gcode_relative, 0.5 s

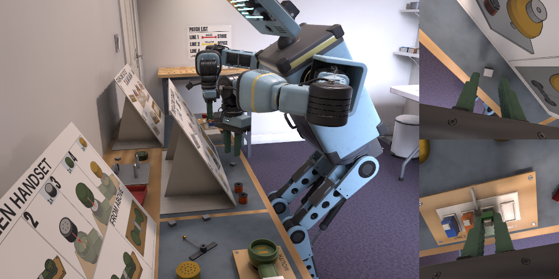R 419 -133 47, 0 0 -100, 0 -100 0, 15. L 399 304 53, 1 0 -100, 60 -80 0, 30. Base. Camera 578 1295 460, -10 -93 -34, -99 12 -3

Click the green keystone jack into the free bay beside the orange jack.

T1 G91 G1 X0.2 Y0.1 Z-10.0 A0.0 B0.0 C0.0 S0.0
